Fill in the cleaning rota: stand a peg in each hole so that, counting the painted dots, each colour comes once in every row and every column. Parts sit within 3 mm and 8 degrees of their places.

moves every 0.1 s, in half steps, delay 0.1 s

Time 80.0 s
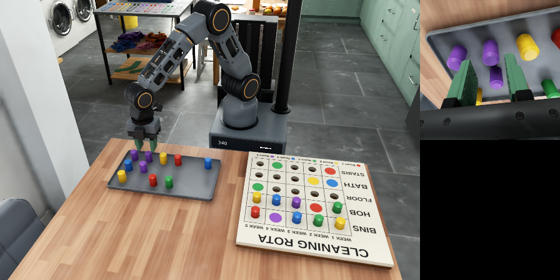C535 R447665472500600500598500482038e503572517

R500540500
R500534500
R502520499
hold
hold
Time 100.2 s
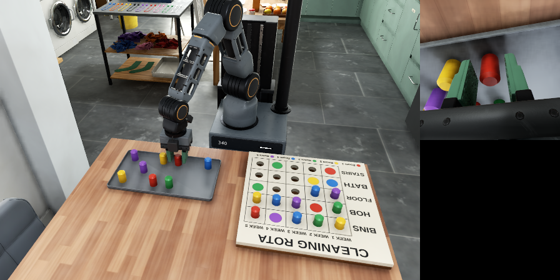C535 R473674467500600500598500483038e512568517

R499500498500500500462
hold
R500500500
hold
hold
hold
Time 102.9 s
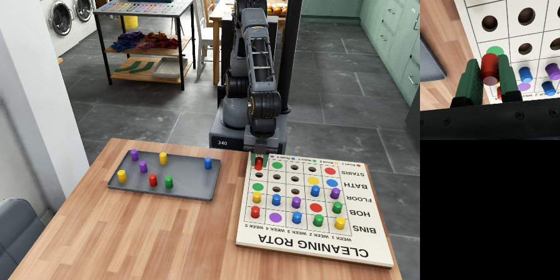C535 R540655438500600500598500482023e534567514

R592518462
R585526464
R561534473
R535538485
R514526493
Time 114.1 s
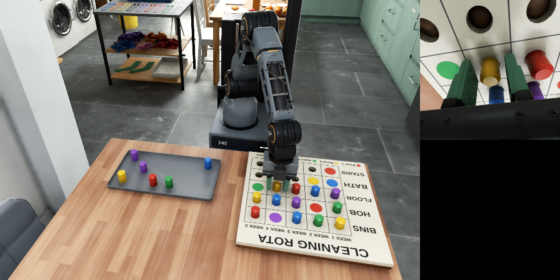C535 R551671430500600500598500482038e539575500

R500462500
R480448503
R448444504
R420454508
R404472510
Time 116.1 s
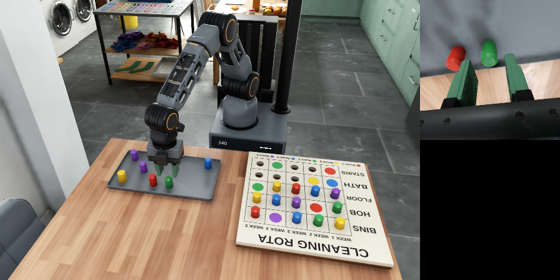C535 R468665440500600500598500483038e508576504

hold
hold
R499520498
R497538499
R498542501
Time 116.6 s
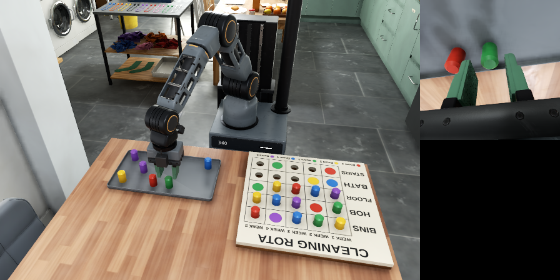C535 R468668440500600500598500483038e508576503

R500534500
R500520500
R500506500
hold
hold
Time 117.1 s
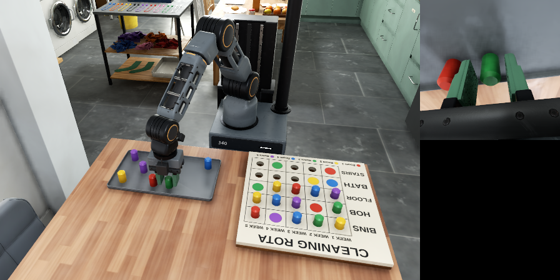C535 R468674440500600500598500483038e506579500

R500500500500500500462
hold
hold
hold
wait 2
R500496500
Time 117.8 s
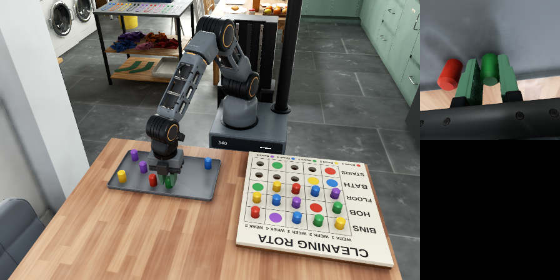C535 R468674440500600500598500483023e506578500

R500476500
R504454499
R522436501
R545430500
R571444502
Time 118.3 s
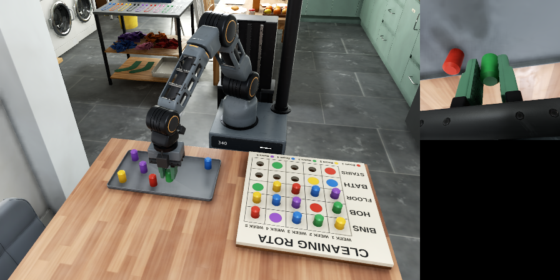C535 R470665440500600500598500483023e509575504

R591466503
R601484503
R603494502
R603500502
R605502502
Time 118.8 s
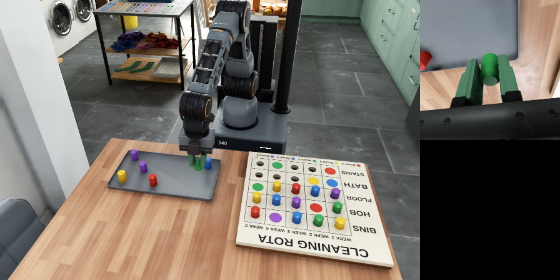C535 R494656440499600500598500483023e521569512

R605500502
R603500502
R603500502
R605500502
R605502502499502498500
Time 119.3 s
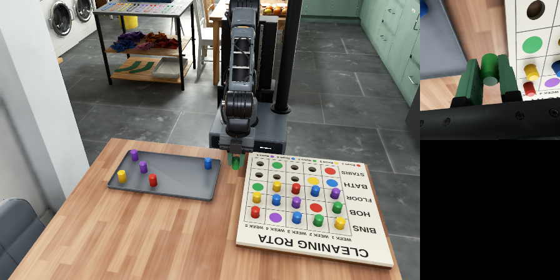C535 R523656441500600500598500482023e529567516

R605502502
R605504502
R603508502
R599516502
R590524501
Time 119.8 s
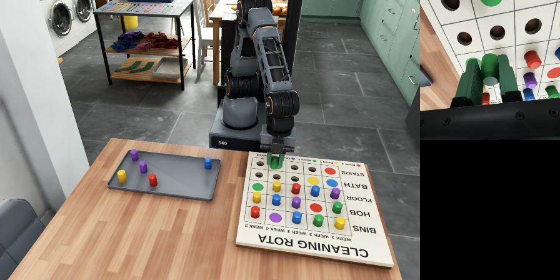C535 R555657442500600500598500482023e538568514

R564532500
R538536499
R516524498
R504508500500500500500
hold
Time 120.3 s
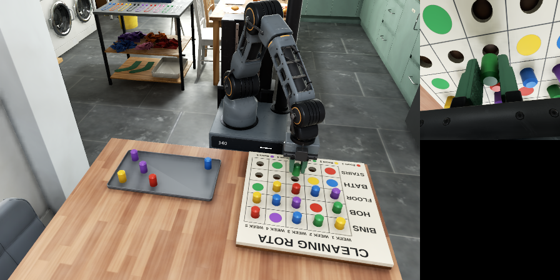C535 R567664441500600500598500482023e543570510

hold
R499514498
R499526498
R499526498
R500522500
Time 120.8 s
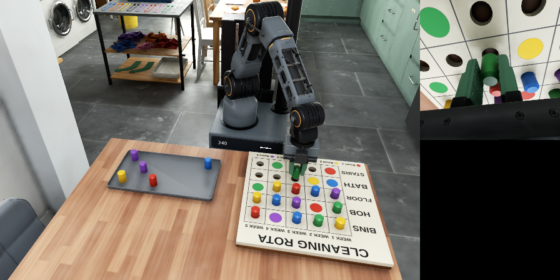C535 R567667441500600500598500482023e543571508

R499520503
R500520500
hold
R500502500
hold
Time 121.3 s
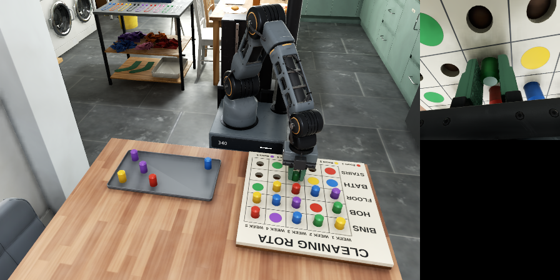C535 R567671441500600500598500482023e544572506

hold
R500502500500500500515
hold
hold
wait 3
R500498500
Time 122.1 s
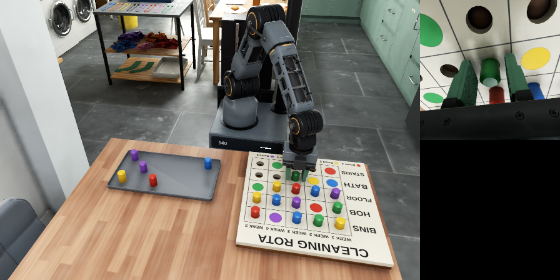C535 R567672441500600500598500482038e544572506

hold
R500488500
R500466500
R483450500
R455444500
R427454499
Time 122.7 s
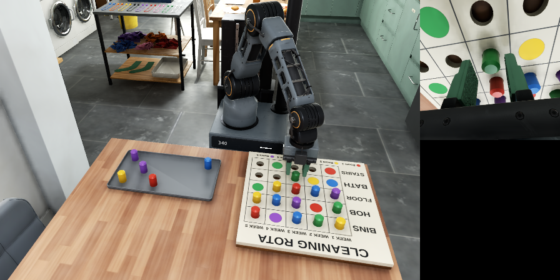C535 R566665441500600500598500482038e542570509

R409472502
R402486500
R397494499
R397500499
R397502499
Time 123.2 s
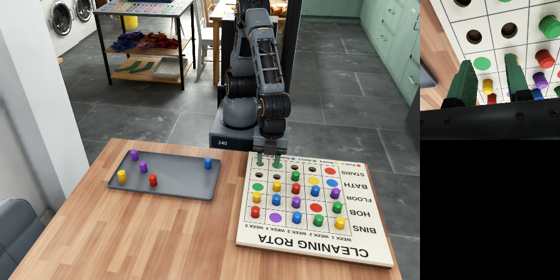C535 R541658442501600500598499482038e534567515

R398502501
R398500501
R397500499
R397502499
R397502499
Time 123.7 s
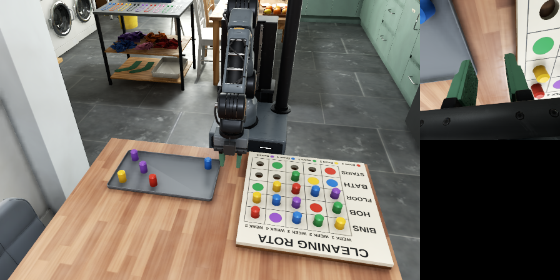C535 R513658442501600500598499482038e526567515

R397502499
R397500499
R396502500
R397504499
R397508498
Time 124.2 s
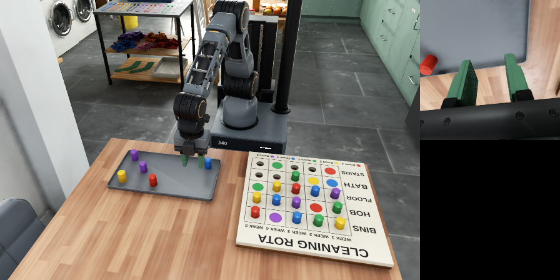C535 R485658442501600500598499482038e517570511

R399512499
R404518499
R421524499
R447530500
R470526500
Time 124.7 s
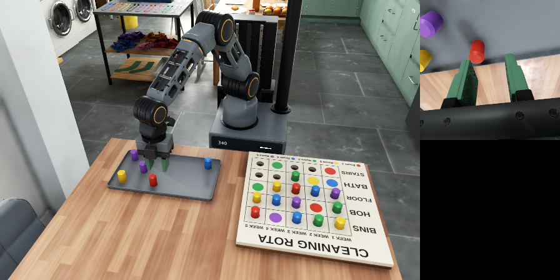C535 R459661443500600500598499482038e505576504

hold
R497502499500498500500
hold
hold
R502518499
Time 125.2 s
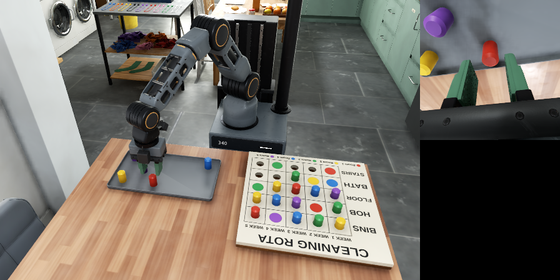C535 R455665443500600500598500483038e502579503

R502536499
R500540500
R500534500
R500520500
hold
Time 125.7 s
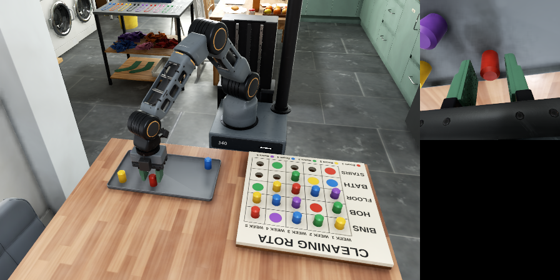C535 R455673442500600500598500483038e500581501

hold
hold
R500500500500500500462
hold
hold
hold
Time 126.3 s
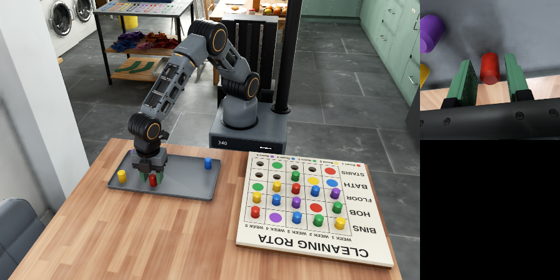C535 R455673442500600500598500483036e500581500

hold
hold
R500488500
R500466500
R513444500
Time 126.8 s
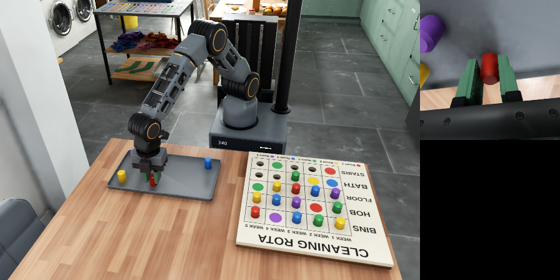C535 R455673442500600500598500483023e500581501

R532430501
R556436503
R580456503
R596476501
R603488501
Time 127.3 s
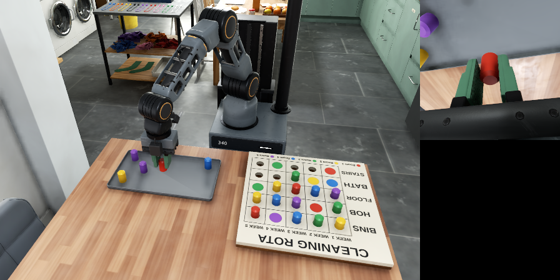C535 R470657443500600500598500483023e512572509

R603496502
R603500502
R603500502
R603500502500502500500
R603500502
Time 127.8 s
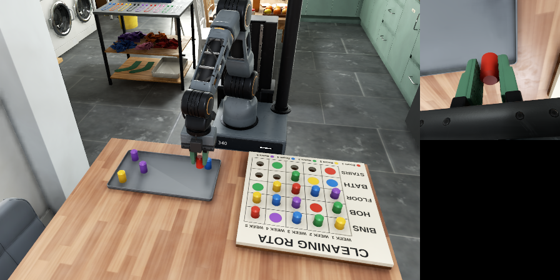C535 R496655443500600500598500483023e521568514

R603500502
R603500502
R603502502
R603502502
R603504501
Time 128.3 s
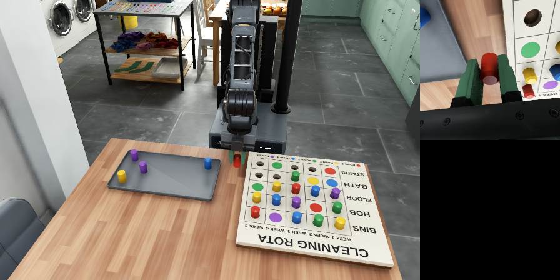C535 R524656444499600500598501482023e530566518

R601510501
R596520501
R578530499
R549536499
R523530500
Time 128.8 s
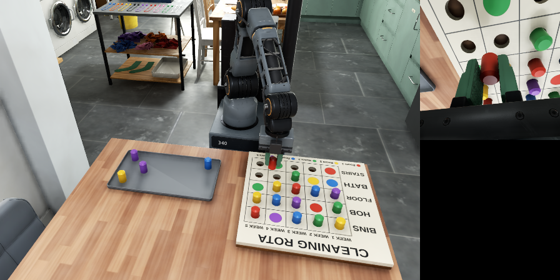C535 R550660444499600500598501482023e536567515

R509514501
hold
R499500498
hold
R499508498
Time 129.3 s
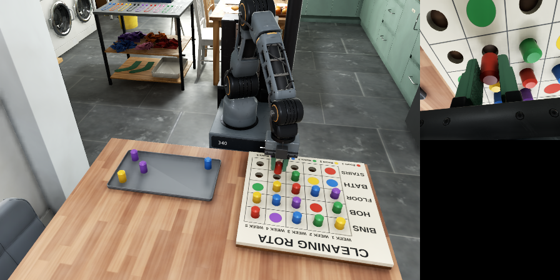C535 R553664444500600500598500482023e538568513

R500518500
R500524500
R500524500
R500522500
R500520500
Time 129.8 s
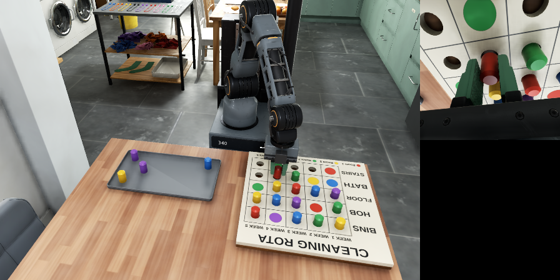C535 R553668444500600500598500482023e538569511

R500516500
hold
hold
R500502500500500500515
hold
hold
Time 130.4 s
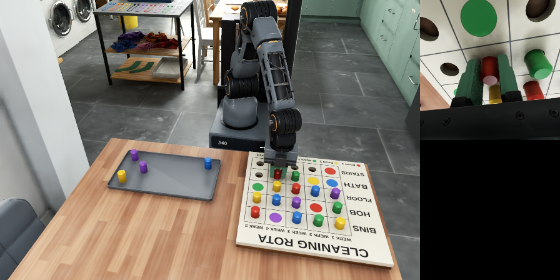C535 R553671444500600500598500482023e539569509

hold
hold
hold
R499494498
R499474498
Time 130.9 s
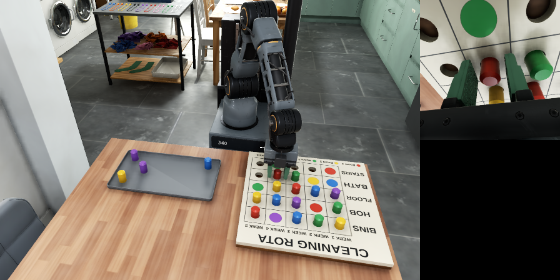C535 R553671444500600500598500482038e539570509

R492452501
R463444505
R431448509
R407466513
R397482515
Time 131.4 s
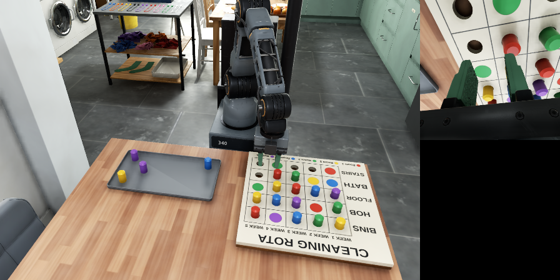C535 R543659445500600500598500482038e535566516

R392494514
R390500515
R392500512
R392500512
R390502515
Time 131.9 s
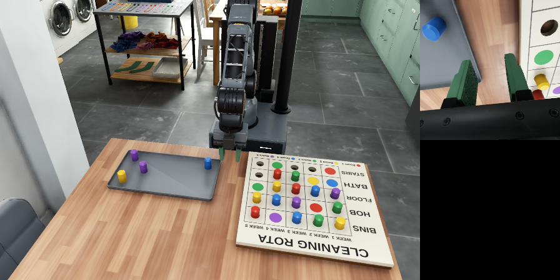C535 R513657449501600500598499482038e528565521

R390502515
R392502512
R392502512
R390502515
R390502515
